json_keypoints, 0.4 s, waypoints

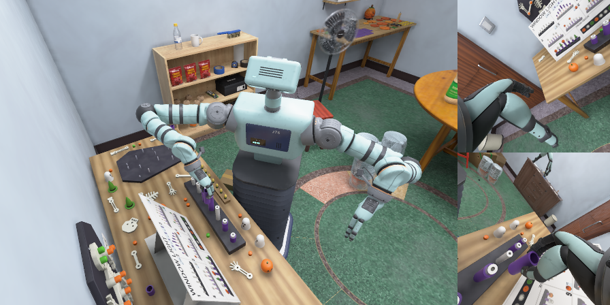R 387 -177 190, 0 0 -100, 51 86 0, 21, tips 13 22 104, 20 56 105, 6 55 105. L 420 350 251, 0 0 -100, -91 42 0, 81, tips 13 10 103, 18 -89 104, 3 -90 105. Base. Camera 981 124 957, -72 -25 -65, -31 95 -2
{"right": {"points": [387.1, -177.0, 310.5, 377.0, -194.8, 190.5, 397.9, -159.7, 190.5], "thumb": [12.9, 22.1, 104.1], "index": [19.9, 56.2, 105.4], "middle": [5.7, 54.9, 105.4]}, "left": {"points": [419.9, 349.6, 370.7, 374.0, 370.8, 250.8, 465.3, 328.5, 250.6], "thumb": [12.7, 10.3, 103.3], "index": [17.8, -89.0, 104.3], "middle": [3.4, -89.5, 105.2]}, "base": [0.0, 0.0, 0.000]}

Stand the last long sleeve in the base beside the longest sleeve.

{"right": {"points": [380.6, -137.7, 300.5, 375.8, -148.0, 180.4, 385.6, -126.7, 180.5], "thumb": [13.9, 31.6, 102.1], "index": [19.3, 50.7, 104.4], "middle": [4.9, 50.6, 103.5]}, "left": {"points": [419.7, 349.2, 371.0, 373.9, 370.3, 251.0, 465.1, 328.0, 250.9]}, "base": [-0.2, -0.2, 0.000]}
